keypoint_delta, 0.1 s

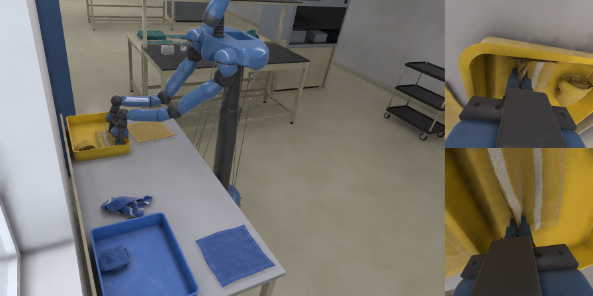R -639 1188 1953, -20 97 -10, -87 -23 -43, 10. L -550 1188 1773, -20 97 -11, -87 -23 -44, 8. Base. Camera 2045, 6 54 84, 99 -11 0

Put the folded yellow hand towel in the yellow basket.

R500500501497500498505502502 L500501500506502504498499500 B500500500
